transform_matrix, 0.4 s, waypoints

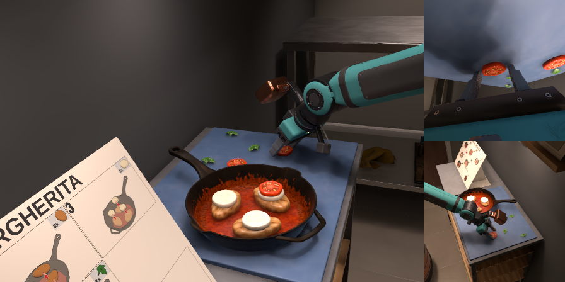R 844 -130 29, 60 -10 -79, 17 99 0, 57. Camera 294 636 518, 66 -61 -44, -71 -70 -8
matrix: -0.783 0.166 0.599 0.844 0.132 0.986 -0.100 -0.130 -0.608 0.001 -0.794 0.029; gripper: 0.057

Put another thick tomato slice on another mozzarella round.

matrix: -0.783 0.166 0.600 0.844 0.132 0.986 -0.100 -0.129 -0.608 0.001 -0.794 0.028; gripper: 0.053
